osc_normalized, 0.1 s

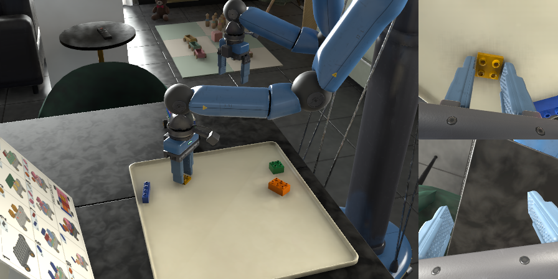R 283 -328 839, 1 -1 -100, -50 87 -1, 94. L 555 103 775, 0 0 -100, 71 70 0, 34. Base. Camera 747 1131 1542, -21 -82 -53, -97 26 -1

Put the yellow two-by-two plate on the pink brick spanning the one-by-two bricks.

[0.000, 0.000, 0.000, 0.000, 0.000, 0.000, -1.00, 0.000, 0.000, -0.003, 0.000, 0.000, 0.000, 0.94, 0.000, 0.000, 0.000]
